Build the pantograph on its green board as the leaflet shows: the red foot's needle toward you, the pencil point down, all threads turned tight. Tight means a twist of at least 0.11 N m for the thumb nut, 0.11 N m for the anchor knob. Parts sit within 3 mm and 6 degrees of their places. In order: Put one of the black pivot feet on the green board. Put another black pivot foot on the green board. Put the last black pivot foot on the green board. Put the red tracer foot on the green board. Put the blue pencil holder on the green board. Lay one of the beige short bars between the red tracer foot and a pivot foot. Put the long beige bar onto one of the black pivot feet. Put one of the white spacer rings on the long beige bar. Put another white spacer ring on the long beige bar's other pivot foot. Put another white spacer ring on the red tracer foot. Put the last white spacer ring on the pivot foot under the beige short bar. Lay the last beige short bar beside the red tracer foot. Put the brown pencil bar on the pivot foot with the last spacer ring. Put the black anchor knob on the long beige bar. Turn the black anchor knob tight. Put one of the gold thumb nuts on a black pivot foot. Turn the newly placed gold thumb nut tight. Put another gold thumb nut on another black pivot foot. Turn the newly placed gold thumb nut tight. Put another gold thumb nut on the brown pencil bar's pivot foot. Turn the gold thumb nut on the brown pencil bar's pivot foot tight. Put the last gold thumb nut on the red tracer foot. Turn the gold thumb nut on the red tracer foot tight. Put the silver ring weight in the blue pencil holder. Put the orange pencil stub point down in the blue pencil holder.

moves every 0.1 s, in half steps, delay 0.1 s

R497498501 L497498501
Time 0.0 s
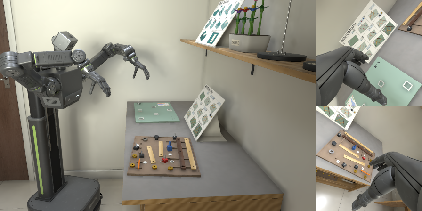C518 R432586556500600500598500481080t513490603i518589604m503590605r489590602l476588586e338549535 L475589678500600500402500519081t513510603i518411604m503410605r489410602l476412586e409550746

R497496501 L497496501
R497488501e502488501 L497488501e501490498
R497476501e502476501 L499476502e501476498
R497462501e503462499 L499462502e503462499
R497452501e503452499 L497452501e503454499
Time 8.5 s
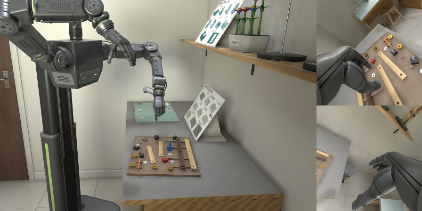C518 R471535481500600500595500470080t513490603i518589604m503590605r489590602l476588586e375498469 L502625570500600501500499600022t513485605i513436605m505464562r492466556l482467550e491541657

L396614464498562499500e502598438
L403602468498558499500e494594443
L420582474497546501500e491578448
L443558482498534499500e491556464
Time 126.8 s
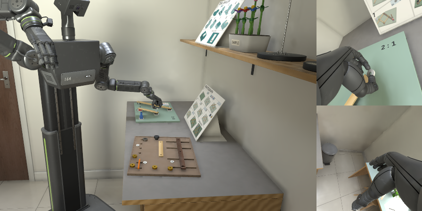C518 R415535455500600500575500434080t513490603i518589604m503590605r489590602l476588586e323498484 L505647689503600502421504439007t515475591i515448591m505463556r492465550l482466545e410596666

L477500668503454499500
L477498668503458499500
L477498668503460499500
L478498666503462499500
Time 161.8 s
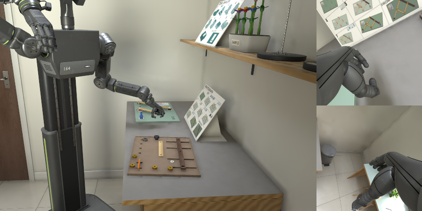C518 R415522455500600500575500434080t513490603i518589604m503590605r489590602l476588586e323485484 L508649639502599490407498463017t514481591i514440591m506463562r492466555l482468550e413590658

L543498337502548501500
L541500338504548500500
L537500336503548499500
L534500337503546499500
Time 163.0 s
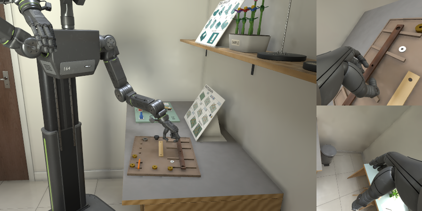C518 R415522454500600500575500434080t513490603i518589604m503590605r489590602l476588586e323485484 L525650550499600499407500537017t514481591i514440591m506463562r492466555l482468550e454601620

L504526377501524498500e551470407
L502546422501516498500e541472436
L500542465e523482465
hold
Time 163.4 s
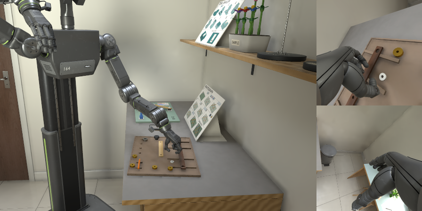C518 R415522454500600500575500434080t513490603i518589604m503590605r489590602l476588586e323485484 L526655529500600501413500549017t514481591i514440591m506463562r492466555l482468550e463597603

hold
hold
L501500503
L501504503
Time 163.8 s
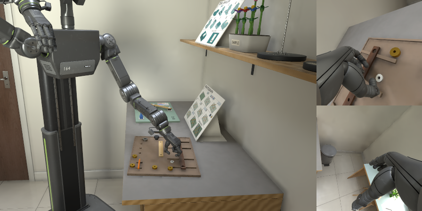C518 R415522454500600500575500434080t513490603i518589604m503590605r489590602l476588586e323485484 L526656529500600500413500550017t514481591i514440591m506463562r492466555l482468550e464596601

L501526503
L501548505
L501554505
L500544504
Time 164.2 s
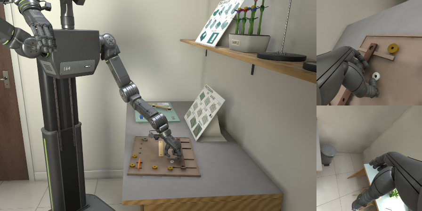C518 R415522454500600500575500434080t513490603i518589604m503590605r489590602l476588586e323485484 L527662529500600500413500550017t514481591i514440591m506463562r492466555l482468550e464595600

L498526503
hold
L498502503
Li500500501
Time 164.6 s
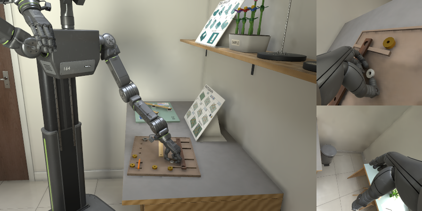C518 R414522454500600500575500434080t513490603i518589604m503590605r489590602l476588586e323485484 L526666529501600500413500550016t514481590i514440591m506463562r492466555l482468550e464595597

hold
Lt500497500i500502501
Lt501495500i501504501
hold
Li501505500
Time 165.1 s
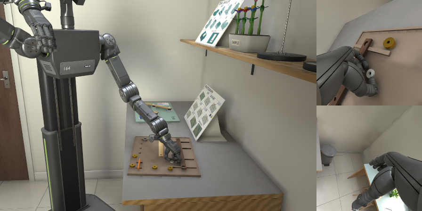C518 R415522454500600500575500434080t513490603i518589604m503590605r489590602l476588586e323485484 L527666529501600500413501550012t515477590i514441592m506463562r492466555l482468550e464595597

Li500505500
Lt500499500i500505500
Lt500498500i501505500
Lt500498500
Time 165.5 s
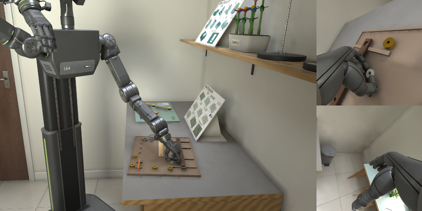C518 R415522454500600500575500434080t513490603i518589604m503590605r489590602l476588586e323485484 L527666529501600500413501550009t515476590i515445591m506463562r492466555l482468550e464595597

Lt500497500i501504500
Lt499500500i499500500
Lt500500499i500502499m500500499l500500499
Lt500499499i500503499m500500497r500500498l501500498
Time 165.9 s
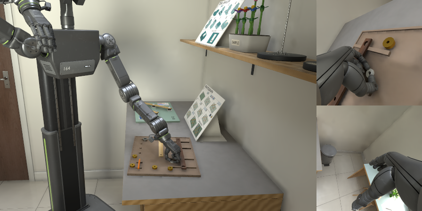C518 R414522454500600500575500434080t513490603i518589604m503590605r489590602l476588586e323485484 L526666529500600500413500550006t514474590i515447591m506463562r492466555l482468550e464595597

Lt500498499
L500498504m500500497r500500498l501500498
L500492504m500500497r500500498l500500498
L500480504r500500498
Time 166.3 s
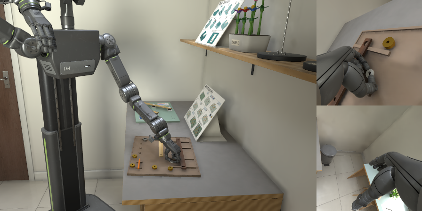C518 R415522454500600500575500434080t513490603i518589604m503590605r489590602l476588586e323485484 L526666529500600500413500550006t514475590i515448591m506463559r492466553l483468548e464595597

L501466503t501497499i501503499m500500498r500500498
L499454502
L499448502r500499498l500499499
L498460503
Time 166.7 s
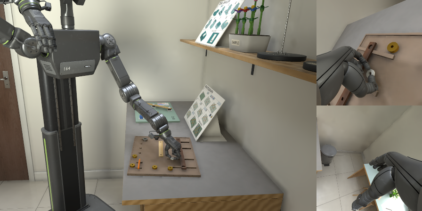C518 R415522454500600500575500434080t513490603i518589604m503590605r489590602l476588586e323485484 L526660529500600500413500550006t515475590i516448591m506463556r492466551l482467546e464595600

hold
L499494502
hold
hold
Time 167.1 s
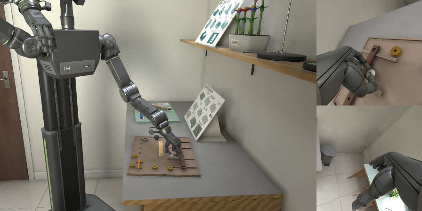C518 R415522454500600500575500434080t513490603i518589604m503590605r489590602l476588586e323485484 L526656529500600500413500550006t515475590i516448591m506463556r492465550l482467546e464596602

L497472521499496502500
L495450548499492502500
L489452596497484501500
L484472637497478501500
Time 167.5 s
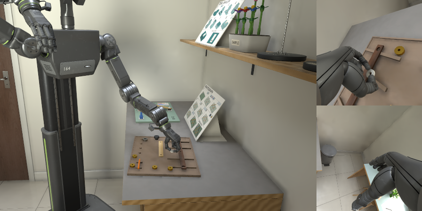C518 R415522454500600500575500434080t513490603i518589604m503590605r489590602l476588586e323485484 L526650536500600499411500546006t515475590i516448591m506463556r492465550l482467546e462598610

L480490663497474501500
L479496669499472502500e455502634
L479498669499468502500
L479498669499466502500
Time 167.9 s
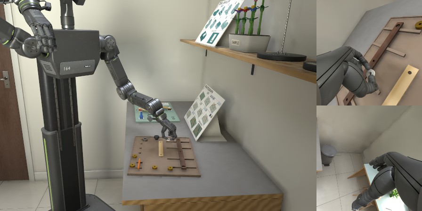C518 R415522455500600500575500434080t513490603i518589604m503590605r489590602l476588586e323485484 L521649565499600498405500530006t515475590i516448591m506463556r492465550l482467545e454599633

L479498669499462502500
L480498670500460500500
L479498672500456500500
L478498671498454499500
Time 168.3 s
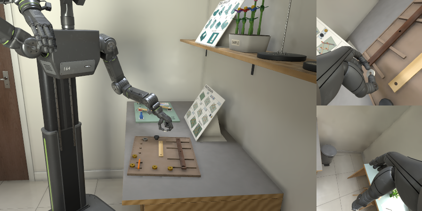C518 R415522454500600500575500434080t513490603i518589604m503590605r489590602l476588586e323485484 L518648591500600496401500510006t515475590i516448591m506463556r492465550l482467546e445596648

L478498671498454499500
L479498669498452499500
L479498672500452500500e433464551
L478496671500450500500e438464542
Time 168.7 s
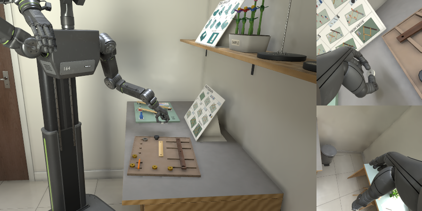C518 R415522454500600500575500434080t513490603i518589604m503590605r489590602l476588586e323485483 L514648624501600494402500478006t515475590i516448591m506463556r492465550l482467545e428589662

L478496671500450500500e442466535
L478498671498450499500e447470527
L478498671498454499500e455472525
L477498672499456497500e463472522
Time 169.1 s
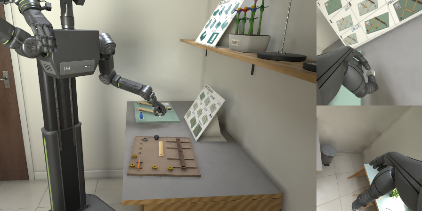C518 R415522455500600500575500434080t513490603i518589604m503590605r489590602l476588586e323485483 L510647650503600493411499454006t515475590i516448591m506463556r492465550l482467546e420585667

L477498672501458498500e473472521
L476498670501458498500e482472522
L476498670501460498500
L478502662499464497500
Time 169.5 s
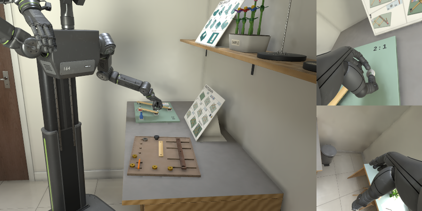C518 R415522455500600500575500434080t513490603i518589604m503590605r489590602l476588586e323485483 L506647680505600493426499433006t515475590i516448591m506463556r492465550l482467546e415579671

L482520629499472497500
L487538588501480498500
L493536547
hold
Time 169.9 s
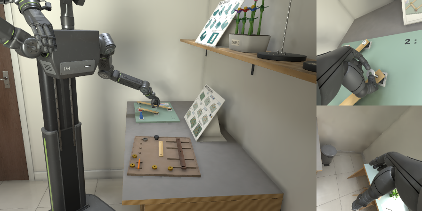C518 R415522455500600500575500434080t513490603i518589604m503590605r489590602l476588586e323485484 L503652701507600494438500422006t515475590i516448591m506463556r492465550l482467546e417578673

L497506505
hold
hold
hold
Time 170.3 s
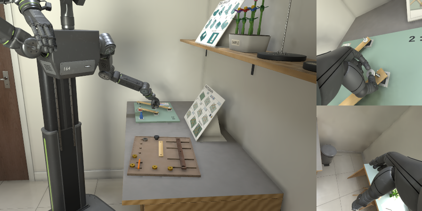C518 R415522455500600500575500434080t513490603i518589604m503590605r489590602l476588586e323485484 L503653702507600495438500421006t515475590i516448591m506463556r492465550l482467546e417578673

hold
L505502496498500496500
L509506493495500492500
L509510493
L504514498
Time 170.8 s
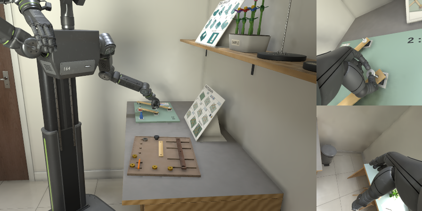C518 R415522455500600500575500434080t513490603i518589604m503590605r489590602l476588586e323485484 L504654701510599493438501421006t515475590i516448591m506463556r492465550l482467546e418579672

L501516498498500499500
L500518500
L500518500
L500518500
